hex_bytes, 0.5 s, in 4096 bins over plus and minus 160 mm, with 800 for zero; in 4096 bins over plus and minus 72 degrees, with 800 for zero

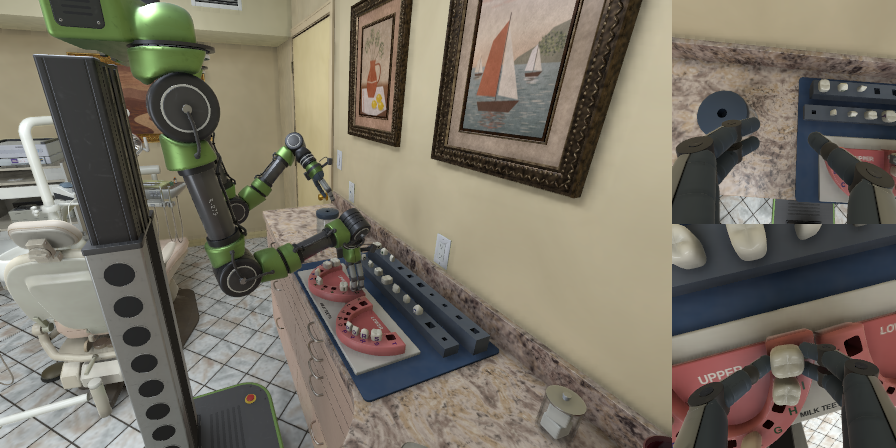R 68 570 893, 12 99 -8, 23 -11 -97, 27, tips 0 -20 144, 12 24 146, -12 24 146. L -24 366 1222, 47 86 19, 36 1 -93, 52, tips 0 35 145, 12 -34 147, -12 -34 147. Base. Camera 634, 0 37 93, 100 -1 0

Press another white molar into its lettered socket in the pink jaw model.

7F17F9840800800800E768008467D28007E07E98007DE7E87FA7FC7F780080080095D800800800800800800800800800800800800
